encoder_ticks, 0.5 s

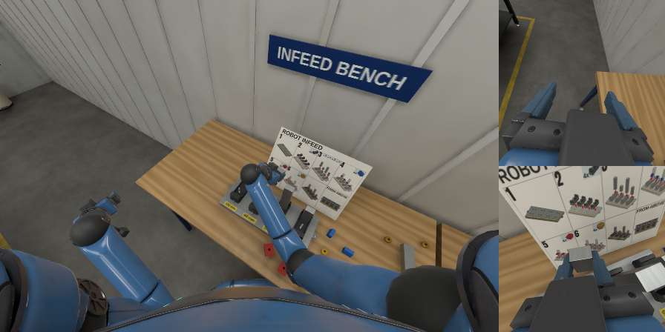R joints -28 13 99 -46 -96 63, 568 -143 186, 48 -56 -67, -75 -67 3, 38. L joints 43 -10 138 0 -75 4, 393 508 264, 58 55 -60, 71 -70 5, 94. Torso joints 783. Base. Camera 106 -1 851, 61 -2 -80, -3 -100 0
1735,2201,3169,1519,959,2767,38,2537,1937,3613,2046,1199,2092,94,783,0,0,2048

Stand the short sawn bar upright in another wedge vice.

1579,2093,3081,1389,1131,2942,0,2537,1938,3613,2046,1200,2091,94,783,0,0,2048
